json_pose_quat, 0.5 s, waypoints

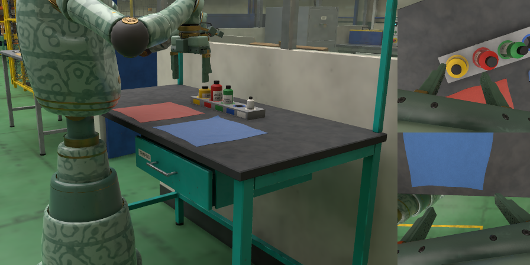R 385 -247 1059, 1 0 -100, 70 -71 1, 110. L 500 290 1016, 22 1 -98, -2 -100 -1, 65. Base. Camera 297 -1559 1242, 8 96 -26, 100 -9 0
{"right": {"position": [0.385, -0.247, 1.059], "rotation": [0.002, 0.924, 0.381, 0.005], "gripper": 0.110}, "left": {"position": [0.500, 0.290, 1.016], "rotation": [0.006, -0.994, 0.012, -0.111], "gripper": 0.065}, "base": [0.000, 0.000, 0.000]}

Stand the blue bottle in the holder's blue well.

{"right": {"position": [0.385, -0.248, 1.059], "rotation": [0.003, 0.924, 0.381, 0.005]}, "left": {"position": [0.425, 0.419, 1.015], "rotation": [0.027, -0.985, -0.090, -0.147]}}
